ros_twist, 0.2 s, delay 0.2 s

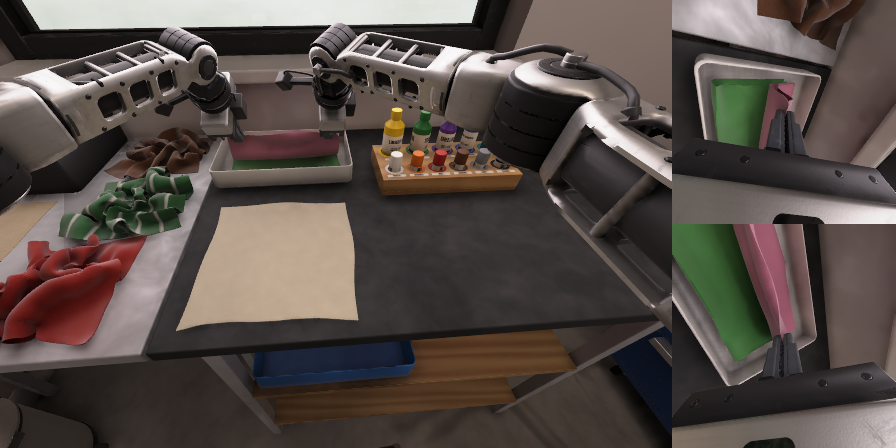R 693 -74 81, 53 0 -85, 85 -6 53, 2. L 707 124 81, 53 -6 -84, 84 -6 54, 2. Base. Head -8 45. Camera 121 -11 368, 70 -10 -71, -14 -99 0

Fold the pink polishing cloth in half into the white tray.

right_twist: {linear: {x: -0.048, y: 0.000, z: -0.048}, angular: {x: 0.03, y: 0.18, z: 0.00}}
right_gripper: {position: 0.003}
left_twist: {linear: {x: -0.045, y: 0.004, z: -0.043}, angular: {x: 0.02, y: 0.19, z: 0.00}}
left_gripper: {position: 0.003}
cmd_vel: {linear: {x: 0.000, y: 0.000}, angular: {z: 0.00}}
head: {pan: 0.00, tilt: 0.00}
